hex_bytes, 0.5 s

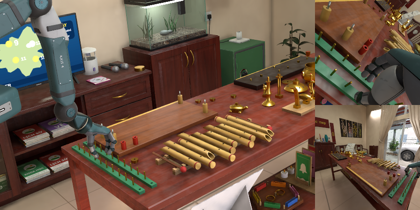R -270 706 1420, -1 100 2, 80 0 60, 32, tips 15 24 124, 24 70 125, 6 71 126. Base. Camera 1551, -4 36 93, 100 10 0

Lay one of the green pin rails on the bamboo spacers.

7F78088A7800800800A95800800800800800800800800800800800800
